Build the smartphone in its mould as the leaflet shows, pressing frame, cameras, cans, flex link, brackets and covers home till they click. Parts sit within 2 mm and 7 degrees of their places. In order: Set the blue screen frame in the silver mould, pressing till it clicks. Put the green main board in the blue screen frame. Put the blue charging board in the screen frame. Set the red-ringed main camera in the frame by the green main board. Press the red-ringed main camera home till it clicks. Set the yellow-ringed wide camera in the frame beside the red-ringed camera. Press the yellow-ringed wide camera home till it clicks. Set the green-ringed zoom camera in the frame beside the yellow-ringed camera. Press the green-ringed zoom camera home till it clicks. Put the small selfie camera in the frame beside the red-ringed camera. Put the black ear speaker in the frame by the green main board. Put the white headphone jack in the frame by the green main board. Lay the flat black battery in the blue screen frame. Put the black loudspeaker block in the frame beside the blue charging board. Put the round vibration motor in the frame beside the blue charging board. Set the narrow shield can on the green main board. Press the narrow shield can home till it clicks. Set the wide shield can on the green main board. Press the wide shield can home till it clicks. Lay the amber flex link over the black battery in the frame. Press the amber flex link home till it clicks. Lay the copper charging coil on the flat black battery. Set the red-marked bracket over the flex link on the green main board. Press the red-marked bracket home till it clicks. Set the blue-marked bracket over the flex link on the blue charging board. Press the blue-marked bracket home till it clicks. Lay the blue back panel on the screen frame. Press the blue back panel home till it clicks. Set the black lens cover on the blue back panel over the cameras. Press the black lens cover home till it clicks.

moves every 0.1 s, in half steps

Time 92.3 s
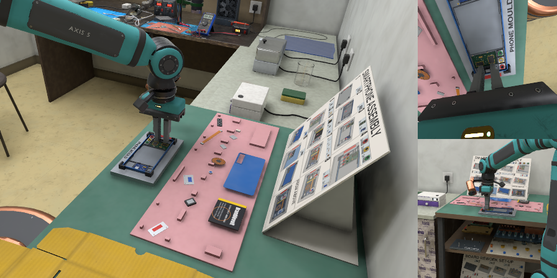C533 R480627433500600500404500529018

R498496499
R497492500
R497488500
R497486500
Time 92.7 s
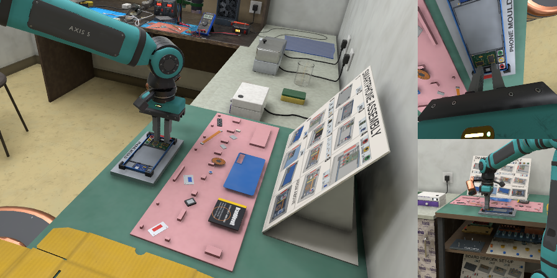C533 R479627433500600500404500529018

R498488499
hold
hold
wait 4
R507494504500492500500
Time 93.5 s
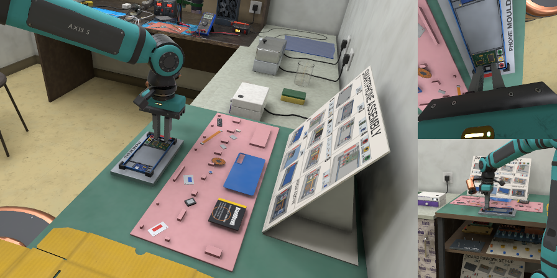C533 R480625433500600500404500529018

R521490510500482500500
R550486522500460500500
R579488534500438500512
R607490545501416498500
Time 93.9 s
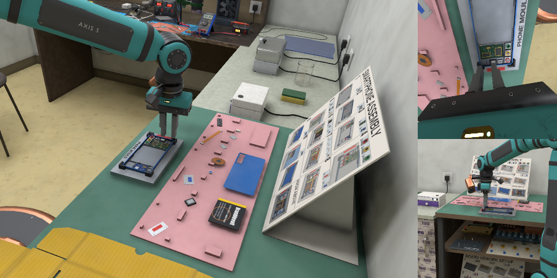C533 R486624436500600500401500512020

R626494553500402500500
R633496557500394500500
R639496559500390500500
R639498559500390500500
